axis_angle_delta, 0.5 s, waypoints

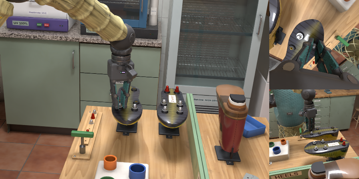R 621 155 180, 0 0 -100, -95 -31 0, 17. Camera 685 -1072 763, -1 92 -40, 100 3 5

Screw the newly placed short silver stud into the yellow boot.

position: 0.1 0.0 -0.2; rotation: 0.00 -0.01 1.00 64.0
